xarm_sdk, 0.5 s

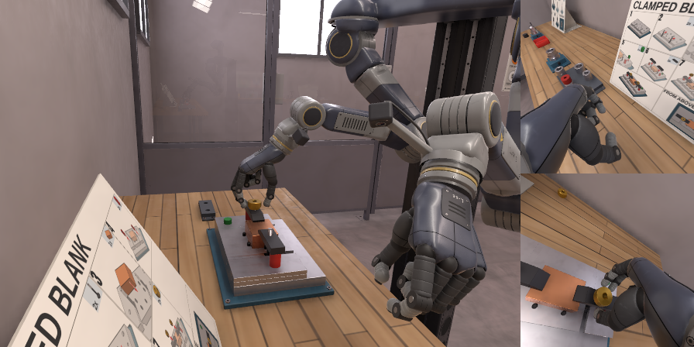R 392 -207 932, -1 0 -100, 80 -60 -1, 38, tips 15 21 125, 24 74 126, 6 73 125, -10 41 59, -22 40 54. L 560 224 986, 30 -30 -90, -70 -71 0, 22, tips 17 -21 106, 17 -72 108, 6 -44 74, -10 -41 66, -21 -39 59. Base. Camera 871 383 1212, -62 -74 -27, -77 63 3
right.set_servo_cartesian([391.6, -207.4, 932.0, -179.7, 0.2, 52.9])
right.set_gripper_position(335)
right.move_thumb(14.9, 20.5, 124.6)
right.move_index(23.9, 73.7, 125.8)
right.move_middle(6.1, 73.0, 125.1)
right.move_ring(-10.0, 40.9, 59.4)
right.move_little(-22.0, 39.8, 53.9)
left.set_servo_cartesian([559.8, 223.9, 986.0, 179.8, -25.2, -44.7])
left.set_gripper_position(190)
left.move_thumb(16.9, -21.4, 106.3)
left.move_index(16.6, -72.1, 107.8)
left.move_middle(6.2, -43.7, 73.8)
left.move_ring(-9.6, -40.6, 66.2)
left.move_little(-21.1, -39.0, 59.4)
base.move(0.0, 0.0, 0.0)

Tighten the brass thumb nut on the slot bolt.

right.set_servo_cartesian([393.6, -207.2, 934.0, -180.0, -0.1, 111.8])
right.move_thumb(15.0, 20.3, 124.6)
right.move_index(23.9, 73.0, 125.9)
right.move_middle(6.1, 73.8, 125.1)
right.move_ring(-9.9, 40.2, 64.8)
right.move_little(-21.6, 39.6, 59.1)
left.set_servo_cartesian([560.3, 223.3, 986.2, 179.9, -25.2, -44.7])
left.set_gripper_position(194)
left.move_thumb(16.9, -21.3, 106.3)
left.move_index(16.4, -72.3, 107.6)
left.move_ring(-9.7, -40.6, 66.4)
left.move_little(-21.1, -39.5, 58.6)
